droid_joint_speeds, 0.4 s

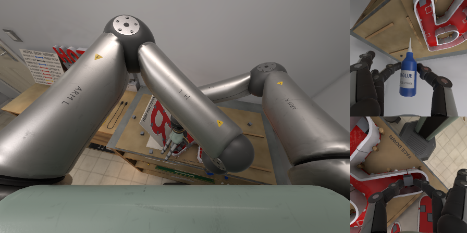R joints 87 10 -115 101 -67 6 53, 371 -22 73, -24 -2 -97, -58 81 13, 18, tips 0 -19 145, 23 100 132, 0 17 146, -23 96 135. L joints 106 -20 -101 122 -74 -34 98, 318 -206 249, 45 -43 -78, 70 72 1, 27, tips 0 24 144, 23 -78 145, 0 -21 146, -23 -78 145. Torso joints 893. Base. Head 0 55. Camera 127 -1 729, 57 0 -82, 0 -100 0

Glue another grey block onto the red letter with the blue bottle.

[-0.09, -0.02, -0.06, -0.07, 0.05, -0.07, -0.05, 0.88, 0.000, 0.000, 0.000, 0.000, 0.000, 0.000, 0.000, 0.000, 0.000, 0.000, 0.000, 0.000, 0.00, 0.00, 0.00, 0.00, 0.00, 0.00, 0.00, 0.90, 0.000, 0.000, 0.000, 0.000, 0.000, 0.000, 0.000, 0.000, 0.000, 0.000, 0.000, 0.000, 0.000, 0.000, 0.000, 0.000, 0.00, 0.00]
